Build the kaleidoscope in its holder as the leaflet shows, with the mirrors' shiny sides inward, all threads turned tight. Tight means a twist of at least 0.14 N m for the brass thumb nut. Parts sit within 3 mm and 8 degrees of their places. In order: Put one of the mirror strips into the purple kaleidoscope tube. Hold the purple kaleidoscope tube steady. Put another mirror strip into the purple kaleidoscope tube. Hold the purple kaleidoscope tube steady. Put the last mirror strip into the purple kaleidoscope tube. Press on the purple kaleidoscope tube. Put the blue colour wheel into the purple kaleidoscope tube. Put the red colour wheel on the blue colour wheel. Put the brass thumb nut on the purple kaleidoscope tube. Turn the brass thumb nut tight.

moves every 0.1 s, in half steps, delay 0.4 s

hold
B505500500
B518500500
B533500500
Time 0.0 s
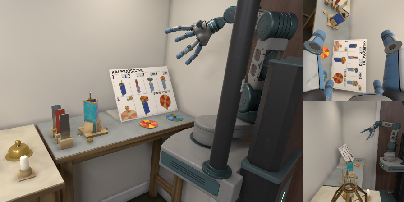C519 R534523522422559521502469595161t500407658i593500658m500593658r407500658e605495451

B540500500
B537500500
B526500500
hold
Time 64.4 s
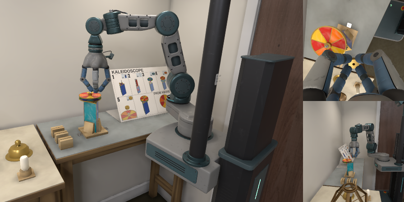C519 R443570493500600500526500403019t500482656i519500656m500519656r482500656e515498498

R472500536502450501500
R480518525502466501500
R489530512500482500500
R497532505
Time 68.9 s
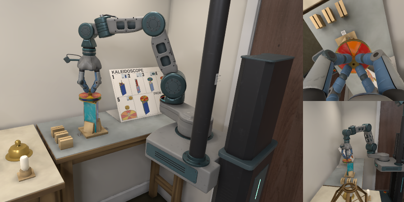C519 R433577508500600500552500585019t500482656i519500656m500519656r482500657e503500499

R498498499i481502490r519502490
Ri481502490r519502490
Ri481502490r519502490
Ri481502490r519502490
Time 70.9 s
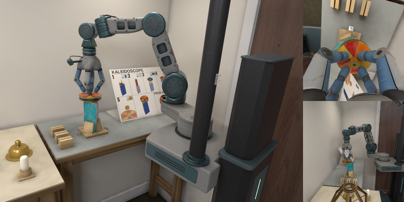C519 R433577508500600500493500600037t500473657i528500658m500528658r473500658e504500500

R500500503500382500500
R500498503500382500500
R500498500500380500500
R498500499500380500500
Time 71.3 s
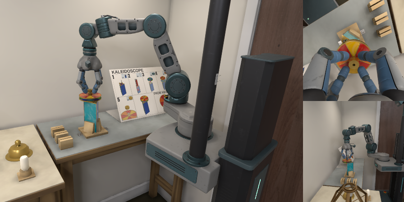C519 R433577508500600500418500557036t500473657i528500658m500528658r472500657e504501501

R499502502500380500500
R499500502500380500500
R500500500502380501500
R498500499502380501500e500510503
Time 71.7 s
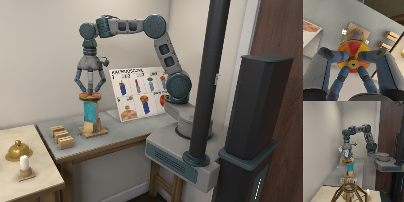C519 R433577508500600500407500462036t500473657i528500658m500528658r472500657e505502502

R500500500500382500500
R499500502500382500500
R498500499502380501500
R498500499502380501500
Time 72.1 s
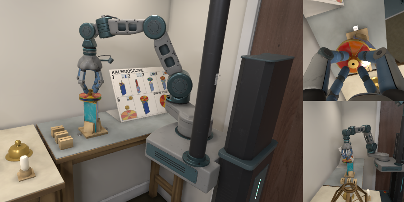C519 R433577508500600500471500404036t500473657i528500658m500528658r472500657e504503503

R498498499500382500500
R498500499500410500500
R500500500500456500500
R502500501500488500500
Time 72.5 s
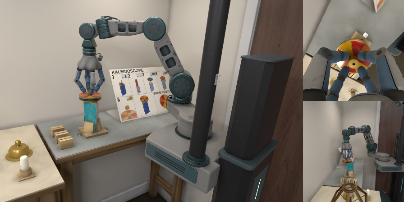C519 R433577508500600500556500417036t500473657i528500658m500528658r472500657e504504503

hold
R500500500
Rt500511500i489500500m500489500r511500500
R500500500500502500500t500503499i494500498m500494498r505500498
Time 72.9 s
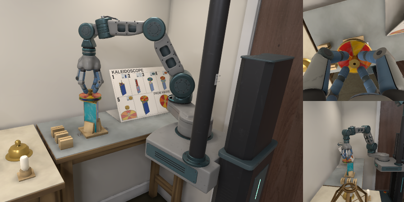C519 R432577508500600500593500465036t500473657i528500658m500528658r472500657e504504503

R500500500t500503500i496500500m500496500r504500500
R500500500500502500500t500505500i499500500m500499500r505500500
R500500497500504500500t500503501i500500501m500501500r503500501
R500500500500504500500t500504500i500500499r504500500
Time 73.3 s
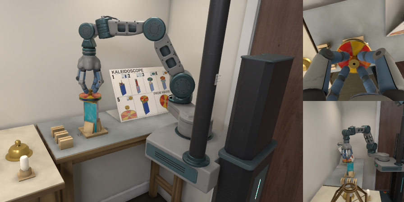C519 R432577508500600500594500466033t500474657i526500658m500526658r474500658e504504503

R500500500500528500500t500503498i493500497m500495498r504500498
R502500501500572500500t500508495i485500493m500486494r511500494
R502500501500604500500t500512494i479500490m500480491r517500490
R502498501500614500500t500513493i479500489m500480490r519500489
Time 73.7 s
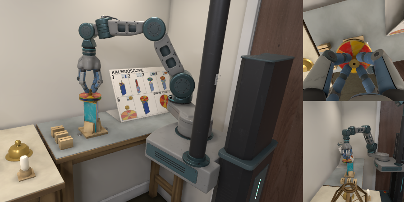C519 R432577508500600500593500464023t500480658i523500658m500523657r481500658e504504503

R500498500500616500500t500512494r518500490e502502501
R503498500500616500500
R503498500500616500500
R501498498500616500500
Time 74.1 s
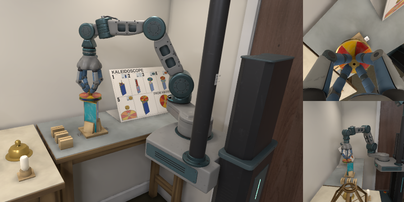C519 R433577508500600500560500420019t500482656i520500657m500520656r483500656e504504503

R501500498500616500500
R503500500500616500500
R503498500498616499500
R501498498498616499500
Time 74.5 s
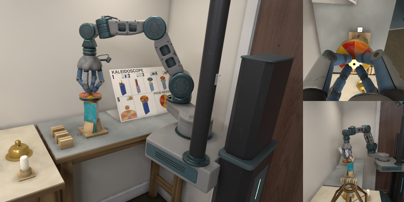C519 R433577508500600500479500402019t500482656i520500657m500520656r483500656e504503503

R501500498500616500500
R501500498500616500500e503500500
R501498498500614500500
R501500498500614500500
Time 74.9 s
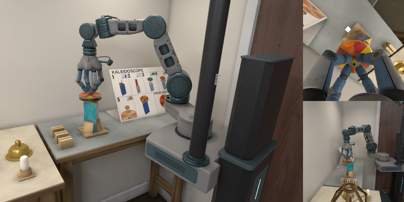C519 R433577508500600500412500452019t500482656i520500657m500520656r483500656e504502502

R500498497500616500500
R500498497500616500500
R498500499499616502500
R498498499499616502500
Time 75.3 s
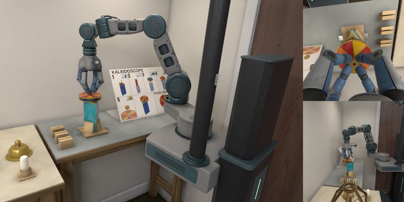C519 R433577508500600500406500535019t500482656i520500657m500520656r483500656e504502502

R500498500500616500500
R498500499500616500500e499500502
R498498499500616500500
R500498503500614500500
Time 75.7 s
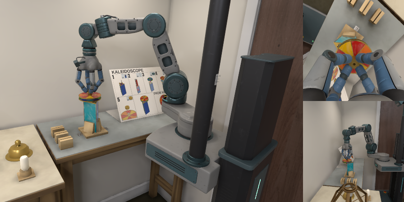C519 R433577508500600500465500594019t500482656i520500657m500520656r483500656e504501500

R497498500499614502500
R497498500499616502500
R499498502500604500500
R499498502500580500500
